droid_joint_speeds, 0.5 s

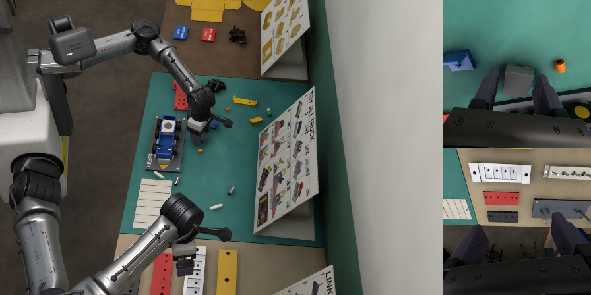R joints 140 78 -121 116 106 -102 37, 391 -429 1075, 0 0 -100, 0 -100 0, 94. L joints 81 36 -95 100 81 -81 -152, 520 152 826, 0 0 -100, -61 -79 0, 52. Torso joints 249. Base. Camera 334 -1005 2194, 14 62 -78, 99 -16 5

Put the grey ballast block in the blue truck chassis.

[0.00, 0.00, 0.00, 0.00, 0.00, 0.00, 0.00, 0.00, 0.00, 0.00, 0.00, 0.00, 0.01, 0.00, 0.00, 0.73, -0.001, 0.000, 0.000, 0.000]
